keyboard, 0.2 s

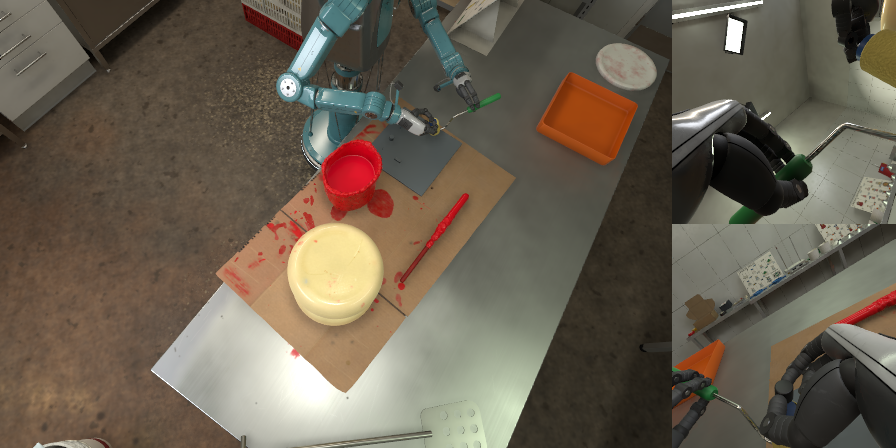R 367 1027 781, 81 35 47, 46 10 -88, 6, tips 18 31 106, 18 60 108, 7 44 67. L 509 1024 836, 43 26 -86, 32 85 42, 16, tips 15 -29 124, 21 -59 125, 4 -60 125. Base. Camera 1160, 3 93 36, 100 -4 0

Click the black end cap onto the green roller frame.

R> x2 L> x15
